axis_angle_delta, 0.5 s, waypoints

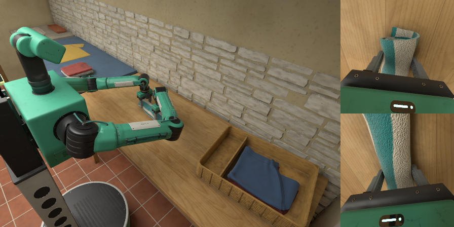R 655 -30 25, 0 0 -100, 100 -9 0, 66. L 675 155 28, 1 -1 -100, 100 -9 1, 66. Base. Camera -72 -829 915, 56 55 -62, 72 -70 4

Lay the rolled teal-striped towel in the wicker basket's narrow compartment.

right position: -0.9 0.1 0.2; gripper: 3.9
left position: -0.9 0.0 0.2; rotation: -0.38 0.92 -0.07 0.1; gripper: 3.8
base: 0.0 0.0 0.0
